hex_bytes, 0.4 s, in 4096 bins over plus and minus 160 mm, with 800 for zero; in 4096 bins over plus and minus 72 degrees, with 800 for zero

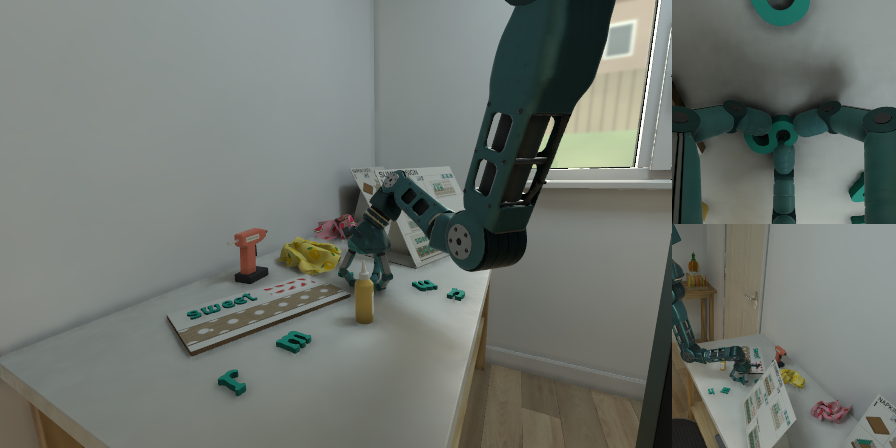R 71 290 709, 0 100 0, 100 0 5, 20, tips 0 -20 136, 15 9 136, -15 9 135. Base. Camera 287, -1 19 98, 100 3 0

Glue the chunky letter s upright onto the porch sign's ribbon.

8007F5785805809800F6580080E7F7800800800800800800800800800
